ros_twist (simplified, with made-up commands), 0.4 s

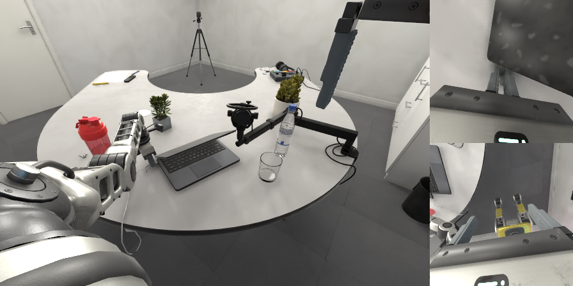R 338 27 484, 0 0 -100, 0 -100 0, 110. L 393 631 17, 12 -3 -99, -28 -96 0, 11. Camera 104 53 572, 61 51 -61, 64 -77 0

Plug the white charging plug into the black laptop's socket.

right_twist: {linear: {x: 0.000, y: 0.000, z: 0.000}, angular: {x: 0.00, y: 0.00, z: 0.00}}
right_gripper: {position: 0.110}
left_twist: {linear: {x: 0.008, y: -0.003, z: 0.000}, angular: {x: 0.00, y: 0.00, z: 0.00}}
left_gripper: {position: 0.006}
